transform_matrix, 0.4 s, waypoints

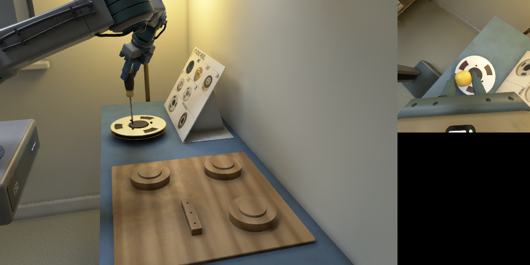R 435 433 1039, -35 35 -87, 71 71 0, 33. Base. Camera 378 -727 1320, 23 89 -40, 97 -25 0
matrix: -0.610 0.709 -0.354 0.435 0.615 0.705 0.353 0.433 0.500 -0.002 -0.866 1.039; gripper: 0.033
base: 0.000 0.000 0.000

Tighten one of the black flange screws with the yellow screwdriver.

matrix: -0.605 0.711 -0.358 0.436 0.612 0.703 0.362 0.434 0.509 0.000 -0.861 1.037; gripper: 0.023
